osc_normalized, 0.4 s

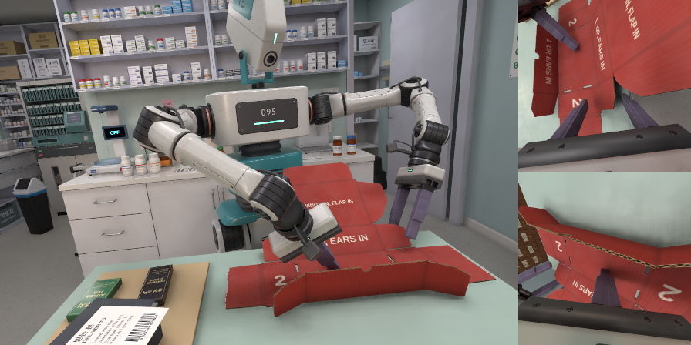R 512 -13 879, -22 58 -79, -33 -80 -49, 0. L 481 204 897, 14 -48 -87, -92 26 -29, 80. Base. Camera 995 -318 1242, -92 29 -24, 32 94 -9

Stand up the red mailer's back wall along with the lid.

[0.000, 0.000, 0.000, 0.000, 0.000, 0.000, 1.00, -0.004, -0.019, -0.008, 0.000, 0.000, 0.000, 0.30, 0.000, 0.000, 0.000]
